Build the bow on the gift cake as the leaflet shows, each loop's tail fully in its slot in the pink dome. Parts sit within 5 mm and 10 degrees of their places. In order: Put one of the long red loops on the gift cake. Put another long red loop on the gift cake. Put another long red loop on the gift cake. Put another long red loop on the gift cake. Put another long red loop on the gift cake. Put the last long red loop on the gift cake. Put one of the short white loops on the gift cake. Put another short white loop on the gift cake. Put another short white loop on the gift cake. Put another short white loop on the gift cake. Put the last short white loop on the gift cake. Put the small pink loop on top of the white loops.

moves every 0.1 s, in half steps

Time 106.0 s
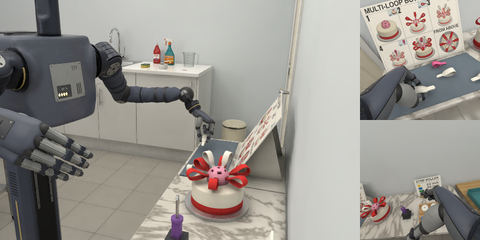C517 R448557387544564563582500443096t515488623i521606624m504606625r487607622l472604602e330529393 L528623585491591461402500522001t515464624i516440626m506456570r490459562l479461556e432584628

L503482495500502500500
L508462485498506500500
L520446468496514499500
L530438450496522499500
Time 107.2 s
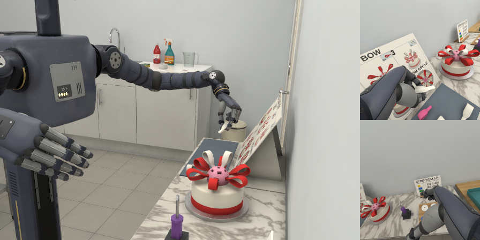C517 R448557387544564563582500443096t515488623i521606624m504606625r487607622l472604602e330529393 L546595545479591464428511569001t515464624i516440626m506456570r490459562l479461556e474567623

L525474413497532485500e565536425
L525474401500536484500
L523474392503540480500
L520476390504542476500
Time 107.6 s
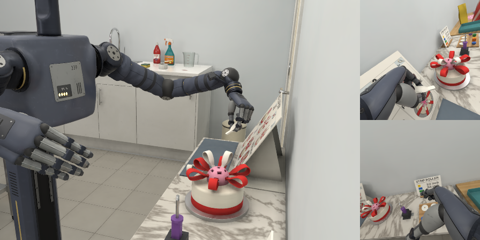C517 R448557387544564563582500443096t515488623i521606624m504606625r487607622l472604602e330529393 L551590526481593469451518585001t515464624i516440626m506456570r490459562l479461556e488574604

L514478388504542474500
L510482389506540475500
L503490390506540473500
L498496388509540471500
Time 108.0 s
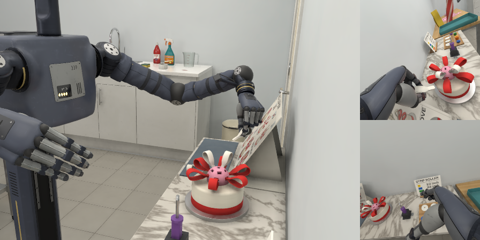C517 R448557387544564563582500443096t515488623i521606624m504606625r487607622l472604602e330529393 L554586502491597478484520597001t515464624i516440626m506456570r490459562l479461556e500573582

L491502389511540470500
L481510391512540468500
L470524402512536468500
L463536423511532470500
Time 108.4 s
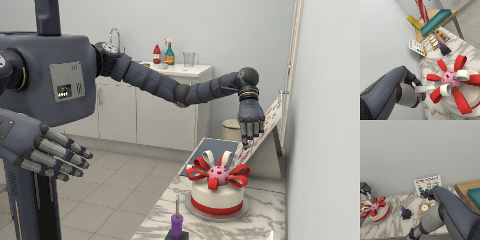C517 R448557387544564563582500443096t515488623i521606624m504606625r487607622l472604602e330529393 L551588482506599486513513598001t515464624i516440626m506456570r490459562l479461556e504571564

L462540450510526476500
L469538476506516483500
L479528493504508493500
L490514500500502498500
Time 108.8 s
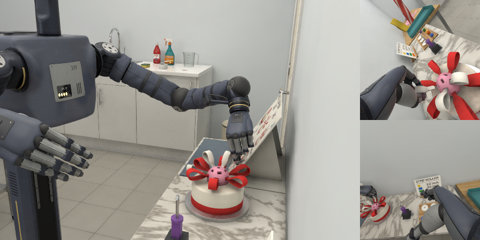C517 R448557387544564563582500443096t515488623i521606624m504606625r487607622l472604602e330529393 L544597472520598491530503595001t515464624i516440626m506456570r490459562l479461556e503574560

hold
hold
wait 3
L501500502
hold
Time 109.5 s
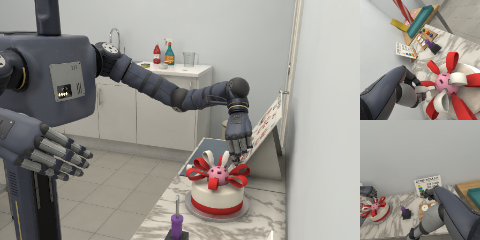C517 R448557387544564563582500443096t515488623i521606624m504606625r487607622l472604602e330529393 L544597472520598490530503595001t515464624i516440626m506456570r490459562l479461556e502574561

hold
hold
L498500501502500500500
L495504503501500502500
L493506503
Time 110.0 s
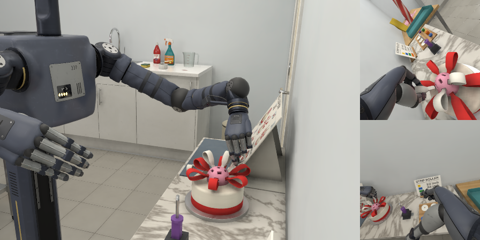C517 R448557387544564563582500443096t515488623i521606624m504606625r487607622l472604602e330529393 L544597473519598491530503595001t515464624i516440626m506456570r490459562l479461556e502574561

L491510502
L489512504
L489514504
L489512504
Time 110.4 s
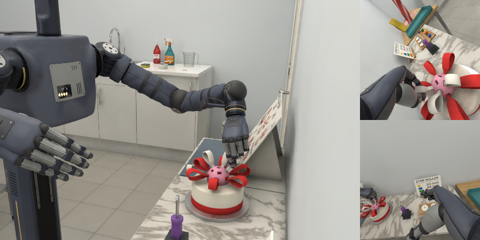C517 R448557387544564563582500443096t515488623i521606624m504606625r487607622l472604602e330529393 L541600473519598491530503595001t515464624i516440626m506456570r490459562l479461556e501576562

L491512504
L495508503
hold
hold
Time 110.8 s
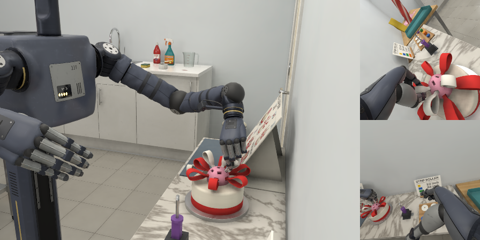C517 R448557387544564563582500443096t515488623i521606624m504606625r487607622l472604602e330529393 L540601474519598491530503595001t515464624i516440626m506456570r490459562l479461556e501577563

Lt500498500i500502500
Lt501500500i500501500
Lt500502500i500499500
Lt500503500i500497500
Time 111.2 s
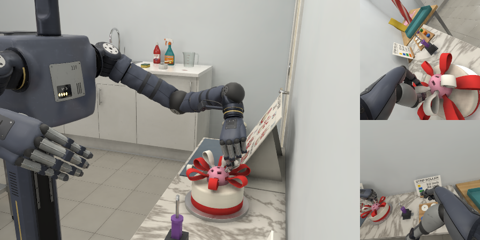C517 R448557387544564563582500443096t515488623i521606624m504606625r487607622l472604602e330529393 L540602474519598491530503595002t515465624i516439626m506456570r490459562l479461556e501577563

Lt500504500i500496500
Lt500506500i499494500m500500501r500500501l500500501
Lt500505500m500500502r500500502l500500502
Lt500504500i499498500
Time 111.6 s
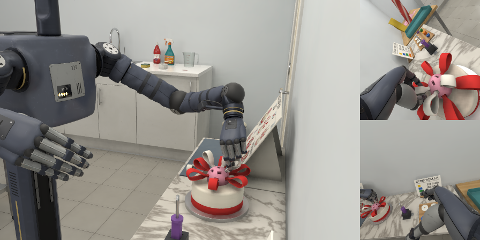C517 R448557387544564563582500443096t515488623i521606624m504606625r487607622l472604602e330529393 L540602474519598491530503595010t515470624i515434626m506456571r490459563l478461557e501577563

Lm500500502r500500502l500500502
Lm500500502
L500488500r500501501
L498468501r500501501l501500501
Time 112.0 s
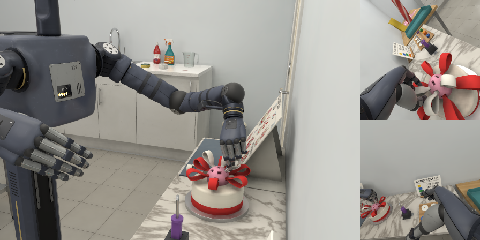C517 R448557387544564563582500443096t515488623i521606624m504606625r487607622l472604602e330529393 L540601474519598491530503595012t515472624i515433626m506456574r490459565l478461559e501577563

L497444503502498500500
L498424510506494501500
L498412518510486500500
L495408530519476498500
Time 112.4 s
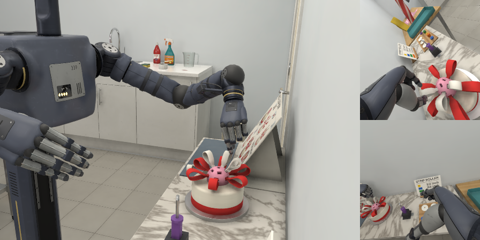C517 R448557387544564563582500443096t515488623i521606624m504606625r487607622l472604602e330529393 L540586476519598496525499597012t515472624i515433626m506456574r490460566l479461560e504570563

L493412546524466495500
L491418564526462496500
L491438582526460494500
L490462596525458491500
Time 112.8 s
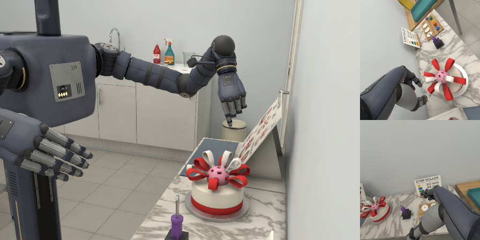C517 R448557387544564563582500443096t515488623i521606624m504606625r487607622l472604602e330529393 L538569490521596519498481598012t515472624i515434626m506456574r490460566l479461560e508560567

L490490604521458489500e496480569
L490512604520458486500e488490577
L490530602518456486500e481486588
L491546599516456483500e475490589
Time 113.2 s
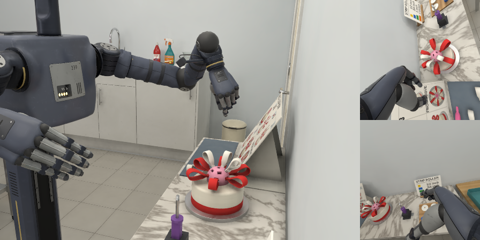C517 R448557387544564563582500443096t515488623i521606624m504606625r487607622l472604602e330529393 L536570513521590539465470589012t515472624i515434626m506456574r490460566l479461560e506556584

L492558595515458481500
L491566590513458478500
L490572584512460474500
L492578578509460471500
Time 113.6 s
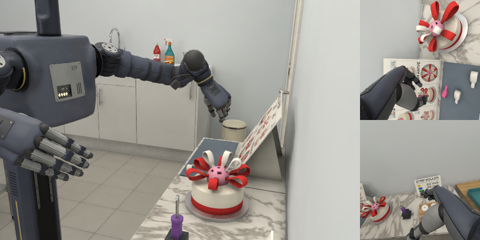C517 R448557387544564563582500443096t515488623i521606624m504606625r487607622l472604602e330529393 L535582531520583552438470573012t515472624i515434626m506456574r490460566l479461560e498558600

L493584572507462469500
L493590566506462466500
L492592558504466466500
L495590548504470466500
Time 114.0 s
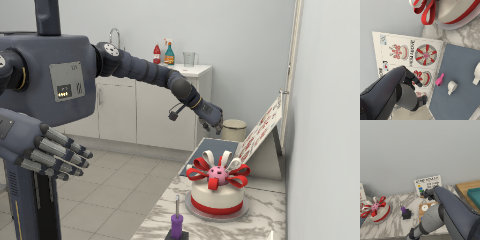C517 R448557387544564563582500443096t515488623i521606624m504606625r487607622l472604602e330529393 L533602548523575562413487548012t515472624i515434626m506456574r490460566l479461560e490563609

L495586538503476472500
L496584528500486484500
L498574518500494492500
L500558510
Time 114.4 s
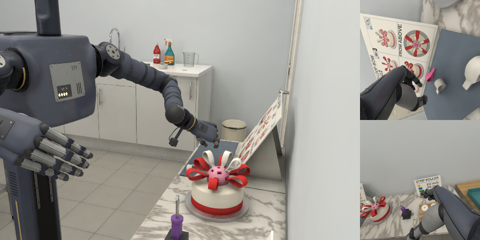C517 R448557387544564563582500443096t515488623i521606624m504606625r487607622l472604602e330529393 L532620554526571566407500537012t515472624i515434626m506456574r490460566l479461560e486569610

L499538504
L500516502
hold
L500500500
